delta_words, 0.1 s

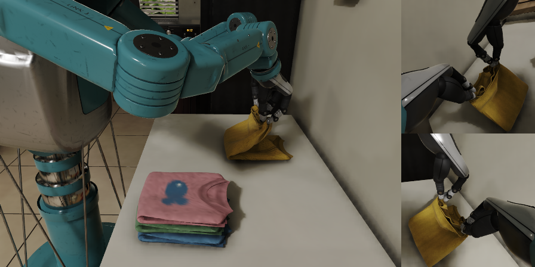R 166 291 690, -18 97 14, 92 12 38, 0, tips 13 40 125, 20 45 124, 4 51 125. L 168 291 793, -19 97 -14, -90 -12 41, 0, tips 15 -42 125, 22 -52 126, 4 -52 124. Base. Camera 1152, 0 44 90, 100 0 0

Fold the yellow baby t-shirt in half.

R right 18 down 20 near 1 tipleft 1t504519493i499494497m501495498 L right 18 down 20 tipleft 1t503482493i498512494m500503498 B500500500
